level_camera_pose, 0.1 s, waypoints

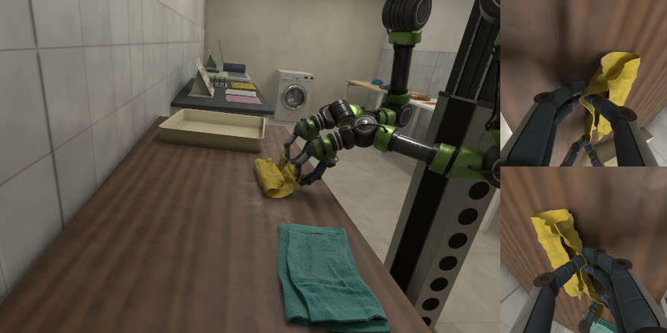R 179 365 1009, -40 90 -15, 91 41 0, 0, tips 0 -5 147, 12 5 148, -12 4 147. L 201 380 885, -41 91 10, -91 -40 -11, 0, tips 0 8 147, 12 -5 148, -12 -5 148. Base. Camera 1249, 4 37 93, 99 -10 0
R545591502460590485591541500000t500500500i500500500m500500500 L550595471459591510409460489000t500500500i500500500m500500500 B500500500

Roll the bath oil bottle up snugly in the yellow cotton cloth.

R544591502460590485591541499001t500515493i500487495m500490496 Lt500489495i500509496m500511496
